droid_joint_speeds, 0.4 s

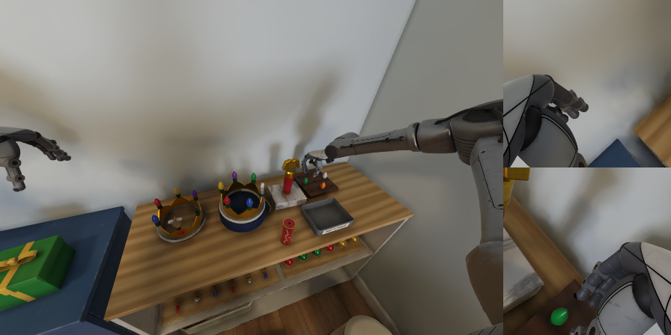R joints 90 66 -114 87 108 -19 0, 745 -370 90, 0 0 -100, 87 50 0, 31, tips 15 27 134, 25 74 136, 7 74 135, -11 44 71. L joints 46 110 -37 122 89 -57 39, 546 486 341, 0 0 -100, -100 0 0, 104, tips 9 10 133, 25 -112 135, 6 -113 135, -11 -113 131. Torso joints 699. Base. Camera 142 -10 612, 79 -9 -61, -12 -99 0

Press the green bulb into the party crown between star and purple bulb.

[0.01, -0.03, -0.04, 0.01, -0.04, 0.04, 0.07, 0.71, 0.000, 0.000, 0.000, 0.000, 0.000, 0.000, 0.000, 0.000, 0.000, 0.000, 0.000, 0.000, 0.00, 0.00, 0.00, 0.00, 0.00, 0.00, 0.00, 0.00, 0.000, 0.000, 0.000, 0.000, 0.000, 0.000, 0.000, 0.000, 0.000, 0.000, 0.000, 0.000, 0.000, 0.000, 0.000, 0.000]
